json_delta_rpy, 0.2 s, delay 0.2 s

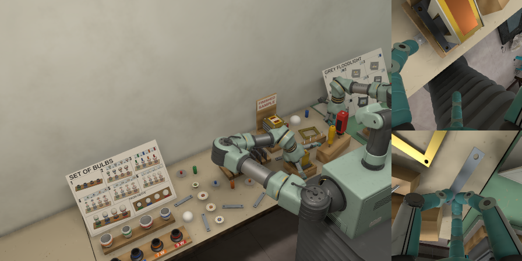R 575 -404 65, 0 0 -100, -17 -99 0, 3, tips 0 -15 144, 3 4 144, -6 4 143. L 390 -39 129, 0 -46 -89, 0 -89 46, 142, tips 0 112 126, 61 -35 147, -62 -36 147. Base. Camera -520 795 1344, 72 -28 -63, -44 -89 -12

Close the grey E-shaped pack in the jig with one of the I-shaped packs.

{"right": {"position": {"x": -4.7, "y": 52.9, "z": 32.3}, "rotation": {"roll": -0.4, "pitch": -0.3, "yaw": 1.3}, "grip": 0.22}, "left": {"position": {"x": 0.0, "y": 48.9, "z": 0.6}, "rotation": {"roll": 5.8, "pitch": -0.2, "yaw": 0.0}}}
